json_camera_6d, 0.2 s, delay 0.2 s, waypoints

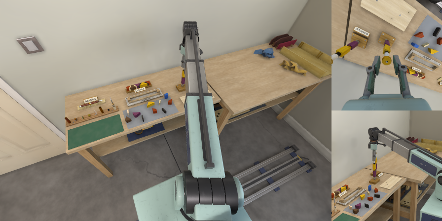R 130 -311 1006, 0 61 80, -62 62 -48, 34. Camera 838, 0 -61 -80
{"arm": {"position": [0.130, -0.311, 1.006], "rotation": [0.782, 0.497, -0.375, -0.623, 0.621, -0.476], "gripper": 0.034}}

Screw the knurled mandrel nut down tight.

{"arm": {"position": [0.130, -0.312, 1.006], "rotation": [0.926, -0.298, 0.231, 0.377, 0.741, -0.556], "gripper": 0.034}}
